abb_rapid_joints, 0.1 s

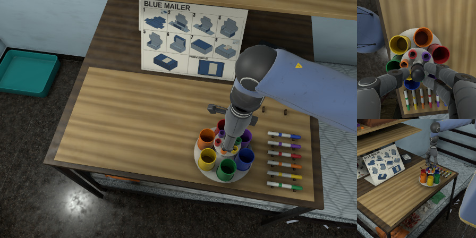R joints 104 61 -105 125 -84 3 173, 603 -361 999, 1 0 -100, 94 -35 1, 27, tips 0 -25 177, 15 24 178, -15 24 178. Torso joints 737. Base. Camera 268 -207 1797, 44 1 -90, 0 -100 -1
MoveAbsJ [103.6,61.5,-104.9,125.1,-83.9,2.9,173.4], vmax, fine, tool0;
g_MoveTo 26.5;
Set_thumb [0.0,-25.2,177.0];
Set_index [15.2,23.7,177.9];
Set_middle [-15.2,24.0,177.8];
Set_torso [736.8];
Set_base [0.0,0.0,0.0];

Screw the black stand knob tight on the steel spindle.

MoveAbsJ [106.4,61.1,-108.6,125.2,-82.0,3.4,166.6], vmax, fine, tool0;
g_MoveTo 20.1;
Set_thumb [0.0,-19.2,176.0];
Set_index [15.2,18.7,177.9];
Set_middle [-15.2,20.0,177.8];
